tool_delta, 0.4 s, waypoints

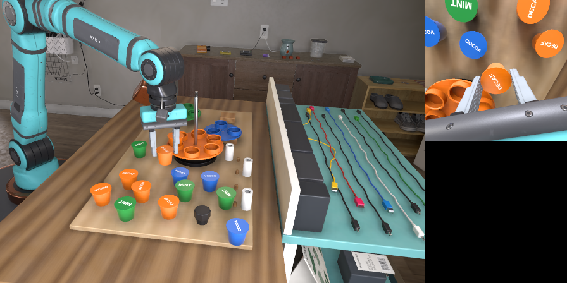R -112 398 726, 0 100 0, -94 0 -33, 47. Camera 492, 2 45 89, 100 -4 0

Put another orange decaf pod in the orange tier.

R497438469500499463499
